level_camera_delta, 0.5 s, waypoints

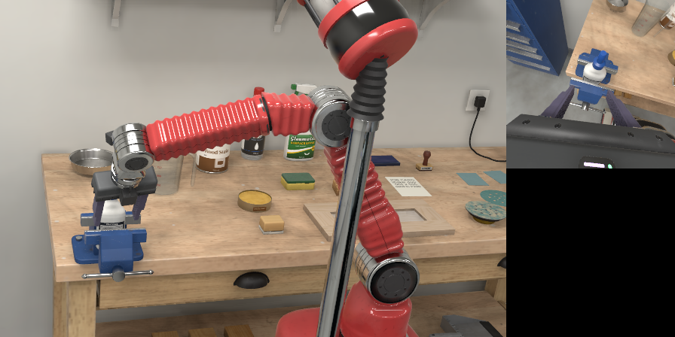R -224 816 1561, -18 84 52, 91 -6 41, 79. Camera 999, 4 39 92, 99 -11 0

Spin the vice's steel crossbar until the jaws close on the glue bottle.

R513507484518462493433
